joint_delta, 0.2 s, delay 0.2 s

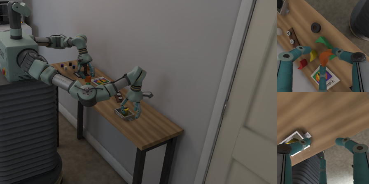R joints 60 62 -32 70 128 -149 -153, 475 -573 94, 0 3 -100, -87 -50 -1, 70, tips 0 -43 147, 38 22 147, -37 22 147. L joints 76 16 -68 107 -135 103 -143, 460 -71 107, 9 -43 -90, -94 26 -22, 57, tips 0 34 147, 35 -21 146, -29 -18 146. Torso joints 282. Base. Camera -410 -1726 971, 55 70 -46, 81 -57 11

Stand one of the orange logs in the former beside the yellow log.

R500501500501501500500501t500500500i499500500m500500500 L500500499500499500500485t500495499i500499500m505507498 B490400459
